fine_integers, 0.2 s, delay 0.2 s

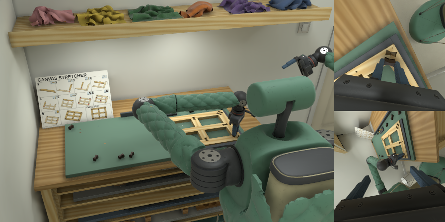R 631 -420 360, 3 86 -50, -10 -50 -86, 110. L 586 -130 73, 0 -1 -100, -71 71 0, 29. Base. Camera -743 615 1168, 81 -22 -55, -25 -97 0
63093,-41951,36035,-20949,1288,276,11000,58618,-12956,7342,12027,-28986,80,2867,0,0,0

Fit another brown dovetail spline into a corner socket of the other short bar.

63079,-41980,36034,-20962,1286,271,11000,58608,-13036,6546,12027,-28996,80,1766,-2,3,1
